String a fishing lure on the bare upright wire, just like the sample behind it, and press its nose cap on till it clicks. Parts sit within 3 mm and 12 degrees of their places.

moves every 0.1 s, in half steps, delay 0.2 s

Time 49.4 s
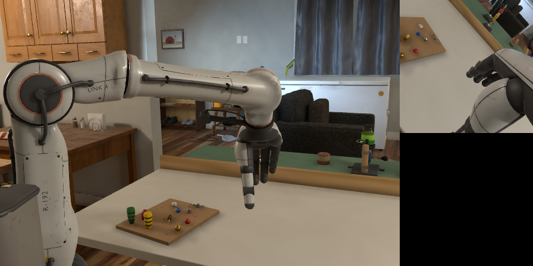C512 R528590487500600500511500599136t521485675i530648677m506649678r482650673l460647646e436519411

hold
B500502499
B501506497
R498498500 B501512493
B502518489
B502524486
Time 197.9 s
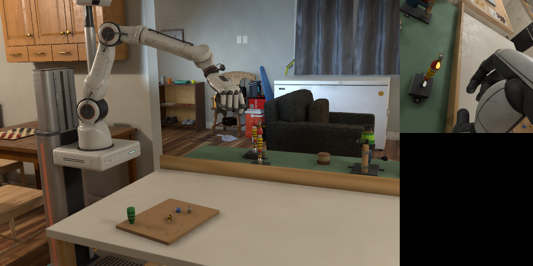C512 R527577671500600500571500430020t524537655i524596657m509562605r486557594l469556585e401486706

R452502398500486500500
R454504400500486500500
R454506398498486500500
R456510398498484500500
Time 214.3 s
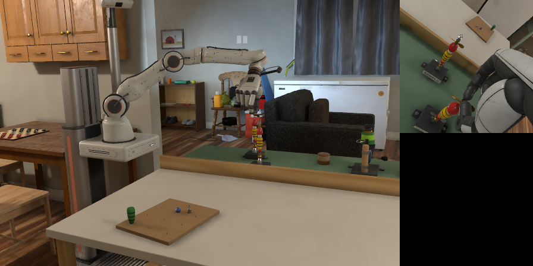C512 R560584721501600499457500410000t525552654i526577656m509564589r486561580l469559572e466520749

hold
hold
R496514504t501510495i502491497
R496514506
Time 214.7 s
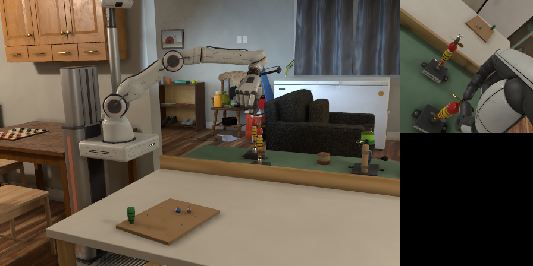C512 R560584721501600499456500410000t525552654i526578656m509564589r485561580l469560572e466520749

R496516506
R496518506
R496520504
R498522504502500502500
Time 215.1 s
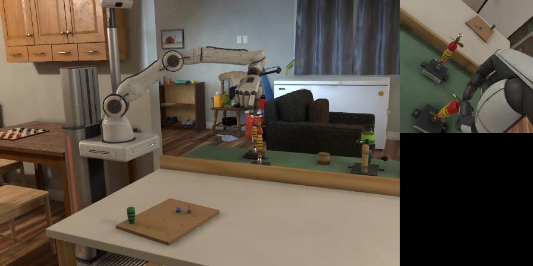C512 R560585721501600499456500410000t525552654i527578656m509564589r485561580l469560572e466519749

hold
Rt501509497i501489496
hold
hold
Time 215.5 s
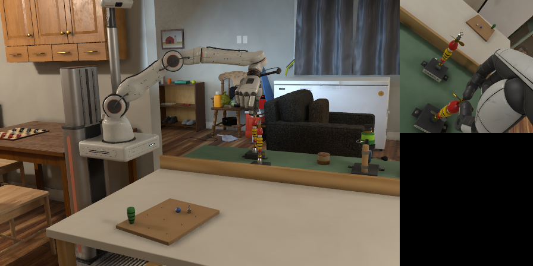C512 R560586721501600500456500410000t525552653i527578656m509564589r485561580l469560572e466519749

R496518504500492502500t501510496i502489495
R496522504500486502500
R496524504502480502500
R498526504502474502500
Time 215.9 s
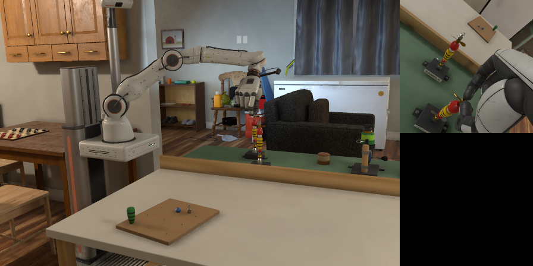C512 R560586721501600499460500408000t525552654i526578656m509564589r485561580l469560572e465518749

R498526504500474502500
R496528506500480502500
R496526506502488502500
R496526506
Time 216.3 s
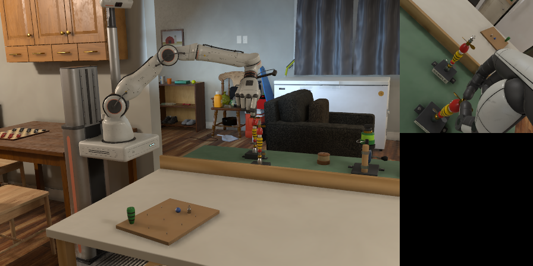C512 R560588721501600499476500403000t525552654i527578656m509564589r485561580l469560572e460512749

hold
R498520506
R498514506
R498508504
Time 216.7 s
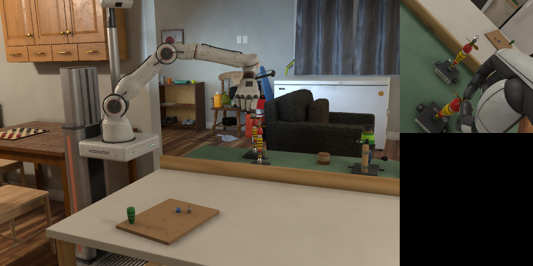C512 R560589721502600500479500402000t525552653i527578655m509564589r485561580l469560572e459511749

R498504502
R498500500
hold
R498500502
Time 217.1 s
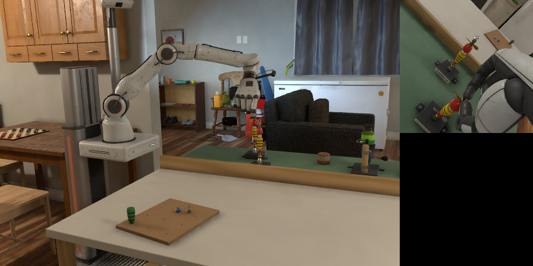C512 R560589721501600500479501402000t525553654i526578656m509564589r485561580l469560572e459511749

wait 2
Rt501505498i501494498
R498498502t500499500i500499500l500500501
Ri500501500l500500501
R496496500t500498500i500502500l501500500
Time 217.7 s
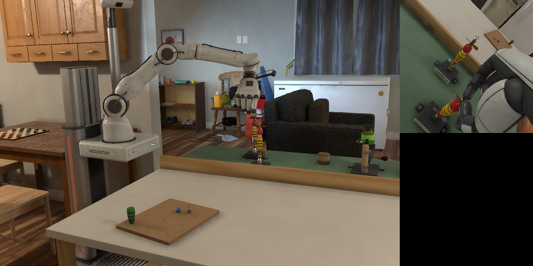C512 R560589721501600500479501402000t524553654i526578657m509564589r485561580l469560572e459511749

R496492500t500497500i500503500l501500500
R494486498t500496500i500503500
R484478488t500492500i499509499m500498506r501497504l501497503
R472474472t500492500i498510499m500497510r501496505l500499505
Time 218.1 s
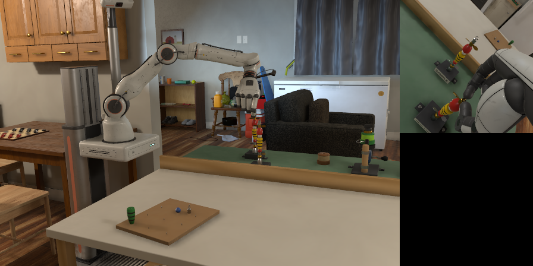C512 R560588722500600500479501402001t524550654i526581657m509564589r485561580l469560572e459511749

R462476442500496500500t500495500i498508500m500497511r500498509l500499506
R458482418500492500500m499500509l500499503
R456490404500490500500m499501506r500500504l502497505
R458498402500488500500m500500503r500500503l502497505
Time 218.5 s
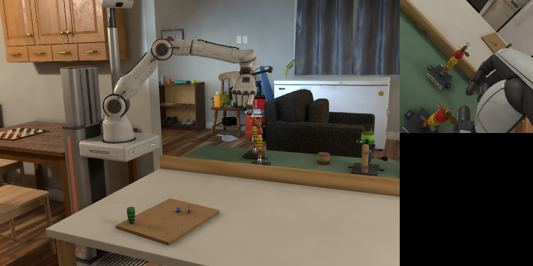C512 R554583713500600500481500402012t524543654i525591656m509561600r486558587l468558578e454505746

R460502400498486500500m500500502r500500503
R460504396498484500500i500499500r500500503l500500503
R460508398500484500500m500501502r500500503
R462510398500482500500m500501501
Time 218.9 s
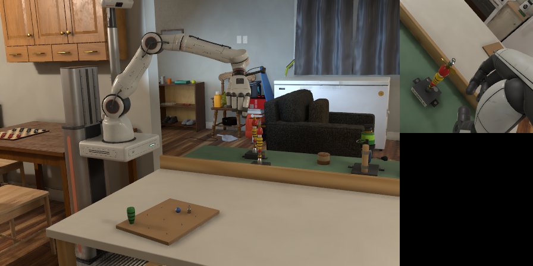C512 R545583691500600500491500400012t524542654i524592657m509561604r486558592l470555583e444498739

R464510398498482500500
R462512398498482498500
R462514398498482498500
R464514398498480498500
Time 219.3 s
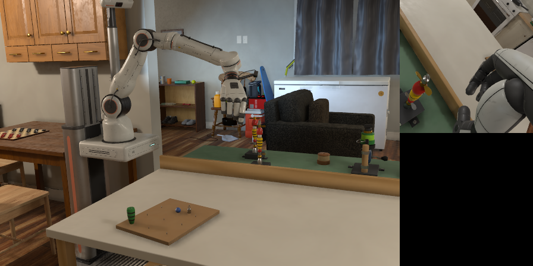C512 R537586669500600501505501400012t524543654i524591657m509562605r486558594l470555585e437494732

R464516398498480498500
R464518398498480498500
R464520398498480498500
R464518400498480498500
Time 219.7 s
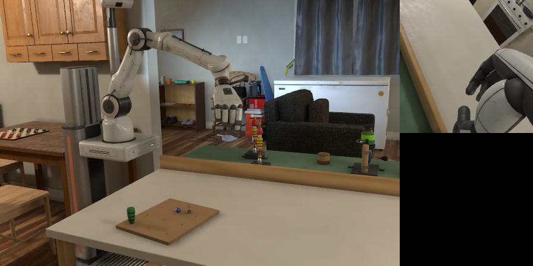C512 R530590648500600501520501402012t524543654i524591657m509562605r486558594l470555585e432493726

R464518400498480498500
R464520400498478498500
R462524400498478500500
R462524400498480498500
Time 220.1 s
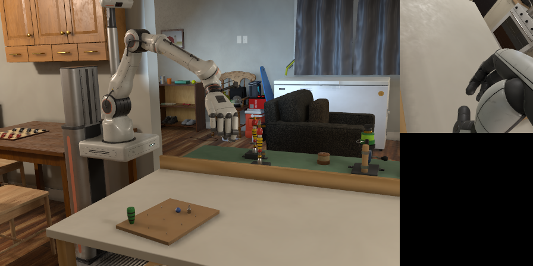C512 R522594626500600501535501406012t524543654i524591657m509562605r486558594l470555585e430495717

R462526400498480498500
R462528400498480498500
R462528402498480498500
R460530402498482498500
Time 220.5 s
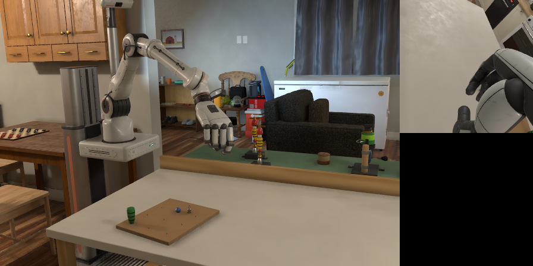C512 R514600605499600501549501413012t524543654i524591657m509562605r486558594l470555585e429500705

R460532404498482498500
R460534408498482498500
R458538408498482498500
R458540410500484498500
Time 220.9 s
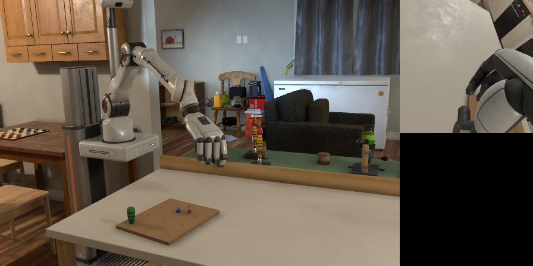C512 R505606584499600501561501421012t524543654i524591657m509562605r486558594l470555585e429509691

R456544410500486498500
R454544416498486498500
R452548424498488498500
R456548436498490496500
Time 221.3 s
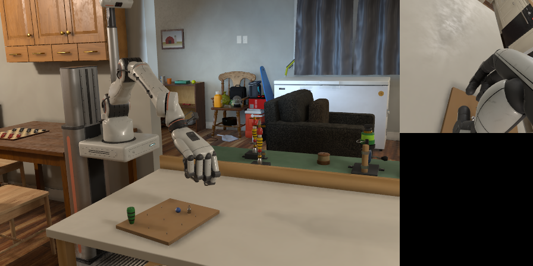C512 R496615564499600501570502429012t524543654i524591657m509562605r486558594l470555585e427525676

R464540454
R474528472
R488510488498500500500
R496502498
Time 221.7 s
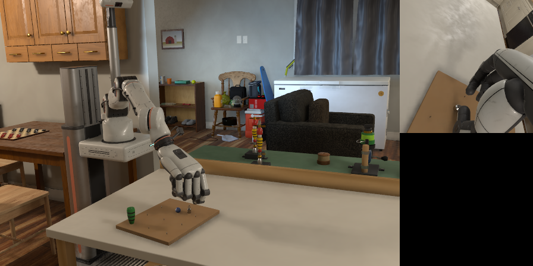C512 R487625552500600501574500433012t524543654i524591657m509562605r486558594l470555585e423543666

hold
hold
hold
hold
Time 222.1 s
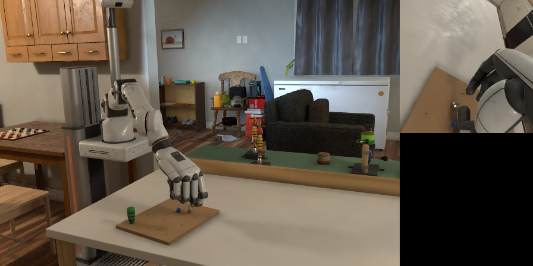C512 R486626551500600501575500433012t524543654i524591657m509562605r486558594l470555585e422546665

R502496506
hold
hold
hold
R504512508500502500500t500502501i500497500
